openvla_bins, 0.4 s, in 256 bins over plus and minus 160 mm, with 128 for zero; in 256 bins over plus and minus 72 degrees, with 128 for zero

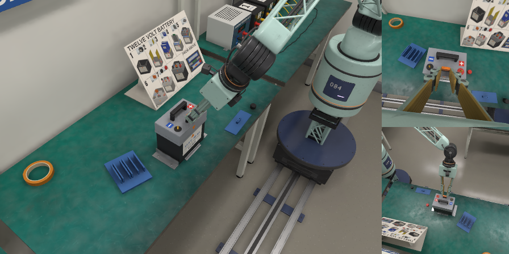R 13 -44 1053, -43 39 82, 58 -58 58, 28. Base. Camera 932, 3 -69 -72

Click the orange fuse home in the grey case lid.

128 128 128 128 128 128 58 128 128 128
